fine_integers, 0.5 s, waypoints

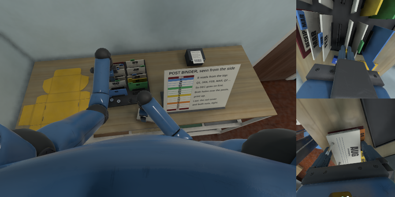R 354 19 38, -1 0 -100, 99 -16 -1, 94. L 577 235 87, 0 0 -100, -99 -15 0, 7. Base. Head 0 66. Camera 90 0 855, 41 0 -91, 0 -100 0
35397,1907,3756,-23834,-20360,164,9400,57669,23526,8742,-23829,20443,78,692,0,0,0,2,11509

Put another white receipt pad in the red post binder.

36490,1505,10025,-18769,-24091,-5186,9400,55834,22694,19421,-23730,17292,-1153,0,1,0,-2,2,11509
